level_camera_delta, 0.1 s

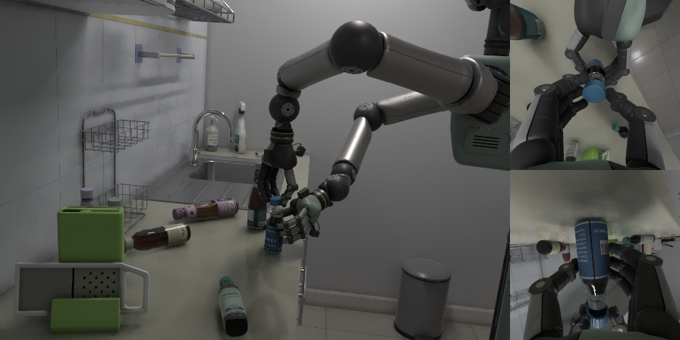R 84 438 1221, -73 38 -57, 61 -1 -79, 39, tips 0 -30 145, 23 26 146, 0 26 146, -23 23 146. L 80 351 1219, 0 100 0, 68 0 -73, 30, tips 0 24 145, 23 -17 146, 0 -24 147, -23 -18 145. Base. Camera 502, 1 22 97, 100 -6 0

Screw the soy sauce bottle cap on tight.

R500500500500500500485t500526491i500483495m500484496r500488496 L500500501500505500485t500494498i500500500m500508498r500501500
